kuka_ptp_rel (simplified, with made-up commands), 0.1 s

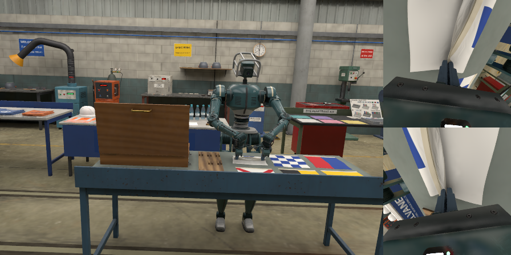R joints 55 11 -73 54 76 -100 -50, 427 -94 16, -51 0 -86, 86 0 -51, 3. L joints 61 12 -85 51 88 -94 -51, 442 97 21, -49 0 -87, -87 1 49, 2. Torso joints 483. Base. Camera 2496 -443 663, -98 0 -20, -1 100 3

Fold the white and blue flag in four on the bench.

R: GRIP(5.0)
L: GRIP(0.0)
